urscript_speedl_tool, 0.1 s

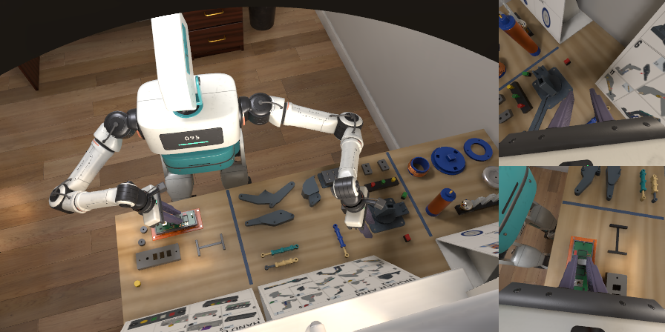R -275 1241 519, 41 91 10, 25 0 -97, 21. L 380 1191 455, 46 88 -14, -29 0 -96, 40. Base. Camera 2062, -1 86 51, 100 2 0

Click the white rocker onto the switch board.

speedl(in_tool([0.000, 0.000, 0.000, 0.00, 0.00, 0.00]), a=5) # right
rq_move(255) # right
speedl(in_tool([0.152, -0.030, 0.117, 0.34, 0.01, -0.60]), a=5) # left
rq_move(176) # left
set_base([0.000, 0.000, 0.00])
